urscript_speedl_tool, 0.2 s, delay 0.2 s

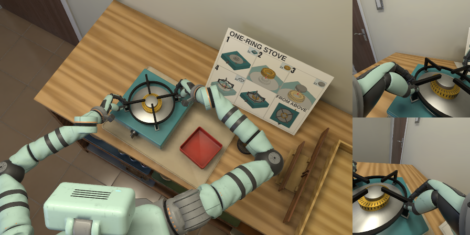R 1 1207 576, -50 86 -7, -20 -4 98, 0, tips 13 33 104, 14 47 105, 6 38 53. L -198 1209 535, 69 70 17, 20 4 -98, 2, tips 13 -32 104, 17 -46 105, 4 -47 105. Base. Camera 1340, 0 93 37, 100 0 0

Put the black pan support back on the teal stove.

speedl(in_tool([-0.009, -0.002, 0.014, 0.00, 0.00, 0.00]), a=5) # right
rq_move(255) # right
set_thumb([0.000, 0.000, 0.000]) # right
set_index([0.000, 0.000, 0.000]) # right
set_middle([0.000, 0.000, 0.000]) # right
speedl(in_tool([-0.012, 0.001, 0.012, 0.00, 0.00, 0.00]), a=5) # left
rq_move(255) # left
set_thumb([0.000, 0.000, 0.000]) # left
set_index([0.000, 0.000, 0.000]) # left
set_middle([0.000, 0.000, 0.000]) # left
set_base([0.000, 0.000, 0.00])
